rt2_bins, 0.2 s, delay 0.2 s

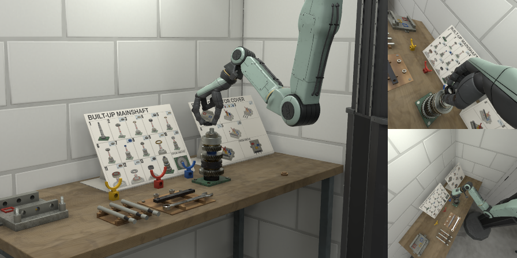R 347 -397 1058, 1 0 -100, 90 -43 1, 26, tips 19 32 149, 31 76 150, 8 77 150, -14 51 68. Base. Camera 667 1478 1362, -14 -97 -17, -99 14 0

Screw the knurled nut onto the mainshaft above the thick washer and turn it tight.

0 127 128 128 128 128 128 231 128 125 129 128 129 129 128 129 128 128 129 127 128 128 128
